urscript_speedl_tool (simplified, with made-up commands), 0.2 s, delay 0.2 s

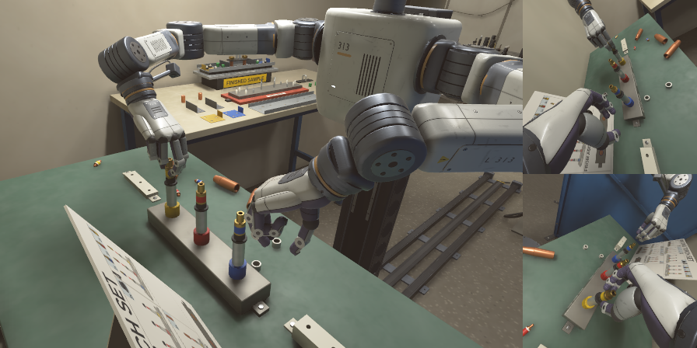R -166 347 645, 0 100 0, 76 0 -65, 21, tips 15 29 124, 23 65 126, 6 65 125, -10 40 66, -21 39 59. L 53 329 404, 0 100 0, 88 0 -48, 29, tips 15 -25 124, 24 -69 125, 6 -69 125, -10 -41 66, -21 -39 60. Base. Camera 502, 3 48 88, 100 -7 0

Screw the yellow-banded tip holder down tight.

right: speedl(in_tool([-0.002, -0.002, -0.001, 0.01, 0.01, -0.94]), a=5)
right: rq_move(201)
right: set_thumb([0.000, 0.000, 0.000])
right: set_index([0.000, 0.000, 0.000])
right: set_middle([0.000, 0.000, 0.000])
right: set_ring([0.000, 0.000, 0.000])
right: set_little([0.000, 0.000, 0.000])
left: speedl(in_tool([0.000, 0.000, 0.000, 0.00, 0.00, 0.00]), a=5)
left: rq_move(178)
left: set_thumb([0.000, 0.000, 0.000])
left: set_index([0.000, 0.000, 0.000])
left: set_middle([0.000, 0.000, 0.000])
left: set_ring([0.000, 0.000, 0.000])
left: set_little([0.000, 0.000, 0.000])
set_base([0.000, 0.000, 0.00])
